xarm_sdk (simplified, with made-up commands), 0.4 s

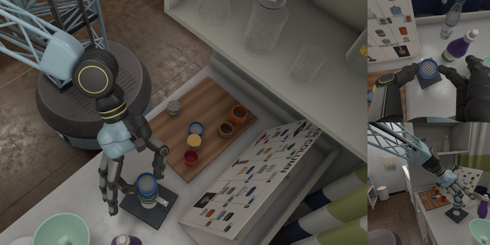R 769 -324 186, 59 -16 -79, -24 -97 1, 44, tips 0 -35 175, 30 96 176, 0 32 178, -30 94 176. Camera 968 -471 909, -28 39 -87, 74 67 6
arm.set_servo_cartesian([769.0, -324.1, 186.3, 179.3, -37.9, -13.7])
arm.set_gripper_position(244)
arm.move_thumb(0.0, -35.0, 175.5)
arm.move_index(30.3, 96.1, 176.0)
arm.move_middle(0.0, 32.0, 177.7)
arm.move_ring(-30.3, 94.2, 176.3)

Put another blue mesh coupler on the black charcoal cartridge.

arm.set_servo_cartesian([769.5, -322.7, 184.4, 179.3, -38.1, -13.7])
arm.set_gripper_position(161)
arm.move_thumb(0.0, -18.8, 171.6)
arm.move_index(30.3, 95.8, 176.2)
arm.move_middle(0.0, 7.1, 170.4)
arm.move_ring(-30.3, 94.1, 176.3)
